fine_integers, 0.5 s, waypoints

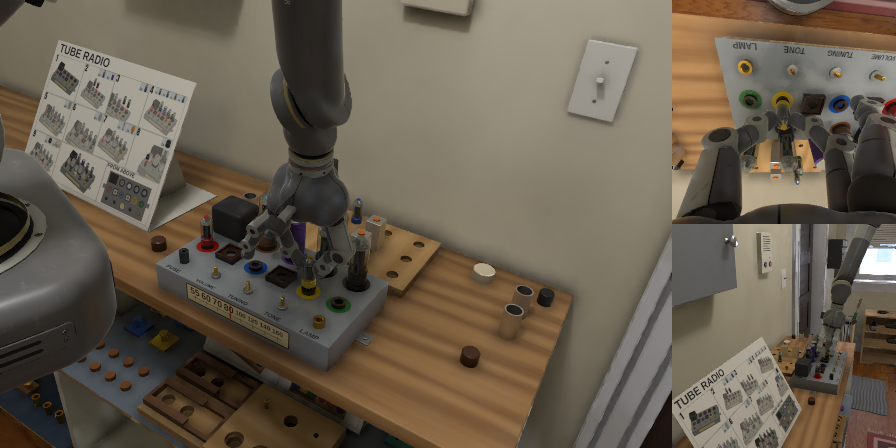R 493 81 113, 12 10 -99, -36 93 5, 14, tips 0 -20 175, 30 94 176, 0 17 178, -30 94 176. Base. Camera 53 -463 610, 57 63 -52, 77 -63 7
49285,8080,11261,-5445,29571,1129,1400,0,-2049,17527,3034,9435,17620,0,1681,17778,-3034,9422,17618,0,0,0

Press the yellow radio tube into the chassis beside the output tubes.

49350,8090,10553,-5433,29563,1085,18,0,-427,16873,3034,9468,17635,0,-822,16607,-3034,9396,17629,1,0,0
